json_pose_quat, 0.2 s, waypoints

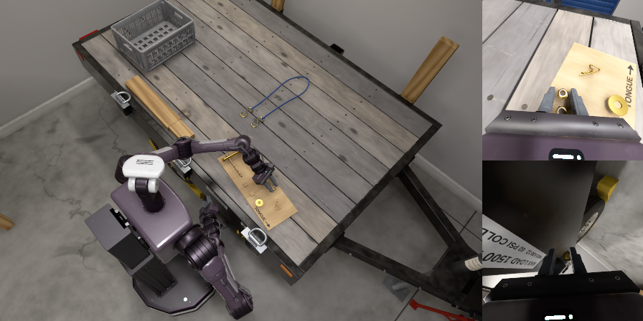R 306 50 656, 49 77 -42, -67 2 -74, 28. L 573 -154 764, 13 -70 -70, -98 -18 0, 30. Base. Camera -43 -492 2246, 35 33 -88, 73 -68 4
{"right": {"position": [0.306, 0.050, 0.656], "rotation": [0.540, -0.698, 0.470, 0.014], "gripper": 0.028}, "left": {"position": [0.573, -0.154, 0.764], "rotation": [0.246, 0.711, -0.589, 0.295], "gripper": 0.030}, "base": [0.000, 0.000, 0.000]}

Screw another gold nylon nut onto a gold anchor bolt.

{"right": {"rotation": [0.542, -0.698, 0.467, 0.013]}, "left": {"position": [0.573, -0.155, 0.763], "rotation": [0.246, 0.712, -0.589, 0.295], "gripper": 0.000}}
